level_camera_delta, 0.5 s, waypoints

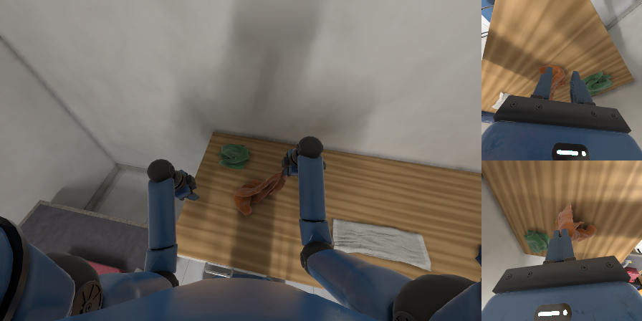R 191 688 434, -11 97 22, -4 22 -98, 3. L -189 713 350, 24 96 15, -36 -6 93, 36. Base. Head 3 54. Camera 1758, 0 81 58, 100 0 0

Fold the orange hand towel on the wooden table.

R498467497511505499499 L505503494501495494506 B500500500 E500500
